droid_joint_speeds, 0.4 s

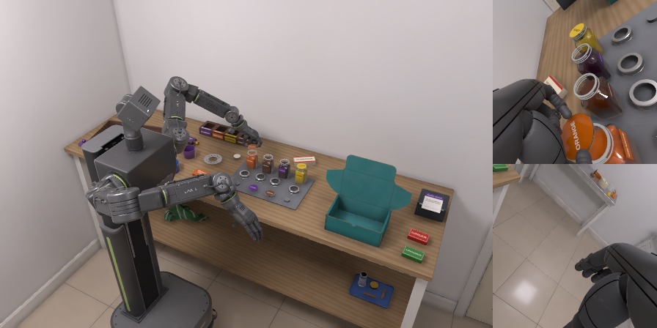R joints 124 26 -112 95 85 -67 71, 576 -65 311, 0 0 -100, 100 0 0, 81, tips 13 -10 103, 18 89 104, 3 90 105, -11 90 102, -24 88 86. L joints 62 134 -95 112 107 -23 -10, 212 611 129, 0 0 -100, -93 -37 0, 25, tips 13 -14 90, 13 -66 92, 5 -38 54, -8 -35 49, -18 -34 44. Torso joints 752. Base. Camera 1113 -963 1348, -41 69 -59, 87 50 -2

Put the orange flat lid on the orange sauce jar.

[0.00, 0.00, 0.00, 0.00, 0.00, 0.00, 0.00, 0.00, 0.000, 0.000, 0.000, 0.000, 0.000, 0.000, 0.000, 0.000, 0.000, 0.000, 0.000, 0.000, 0.000, 0.000, 0.000, -0.01, -0.11, -0.18, -0.04, -0.09, 0.19, 0.04, 0.88, 0.000, 0.000, 0.000, 0.000, 0.000, 0.000, 0.000, 0.000, 0.000, 0.000, 0.000, 0.000, 0.000, 0.000, 0.000, 0.000, 0.000, 0.000, 0.000]
